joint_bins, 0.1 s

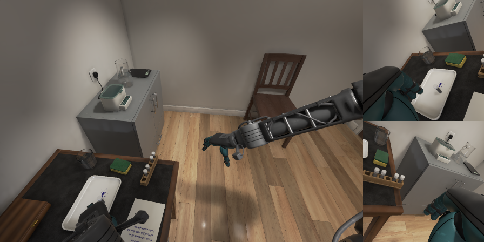R joints -1 126 -35 127 47 -13 72, 413 -455 227, 0 0 -100, 100 0 0, 96, tips 15 -12 123, 21 106 124, 4 106 125, -13 107 122. L joints 77 23 -83 117 43 -98 88, 459 -19 278, 0 0 -100, -100 0 0, 96, tips 15 12 123, 21 -106 124, 4 -106 125, -13 -107 122. Torso joints 377. Base. Camera 219 -59 799, 53 -52 -67, -71 -71 0

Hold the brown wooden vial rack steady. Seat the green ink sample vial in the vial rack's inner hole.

128 128 128 128 128 128 128 255 128 128 128 128 128 128 128 128 128 128 128 128 128 128 128 128 128 128 128 255 128 128 128 128 128 128 128 128 128 128 128 128 120 128 128 128
